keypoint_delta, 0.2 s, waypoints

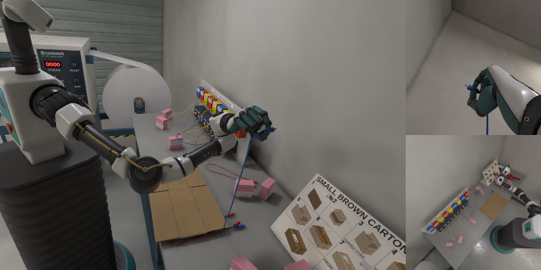R 200 256 517, 56 19 -81, -14 -94 -32, 0, tips 18 37 105, 19 57 107, 7 44 64, -10 41 58, -20 39 54. Base. Camera 764, 4 47 88, 100 -9 0

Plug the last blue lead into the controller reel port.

R505454514505495503505495503t504523485i506476481m500500500r500500499l500500500 B500500500
